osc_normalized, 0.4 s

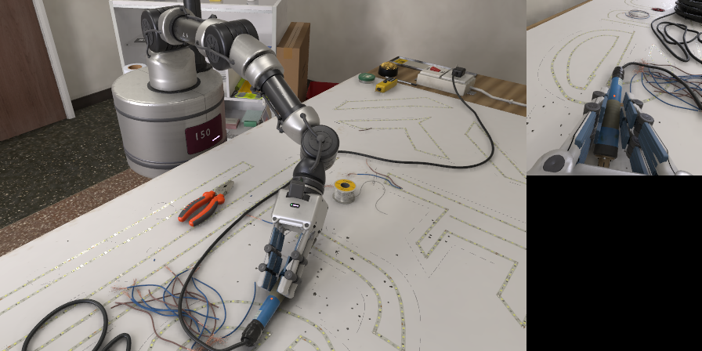R 741 -346 38, 27 -78 -56, -96 -22 -16, 25. Camera 1053 -728 585, -56 62 -56, 74 67 -1

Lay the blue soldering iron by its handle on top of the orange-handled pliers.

[-0.027, 0.009, 0.198, 0.000, 0.000, 0.000, 0.77]
